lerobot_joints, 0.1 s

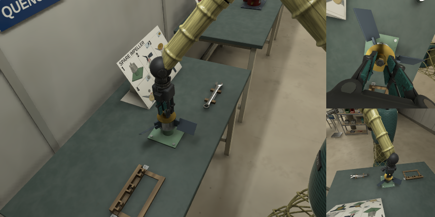R joints 134 14 17 100 146 42 132, 764 -189 156, -1 0 -100, -98 22 1, 29. Torso joints 690. Camera 427 544 949, 31 -65 -69, -93 -35 -8
{"j1.pos": 134.1, "j2.pos": 14.5, "j3.pos": 17.3, "j4.pos": 100.4, "j5.pos": 145.8, "j6.pos": 42.2, "j7.pos": 131.8, "grip.pos": 26, "t1.pos": 690.1}

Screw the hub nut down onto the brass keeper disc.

{"j1.pos": 131.9, "j2.pos": 20.1, "j3.pos": 23.5, "j4.pos": 100.4, "j5.pos": 135.7, "j6.pos": 46.2, "j7.pos": 113.2, "grip.pos": 26, "t1.pos": 689.2}
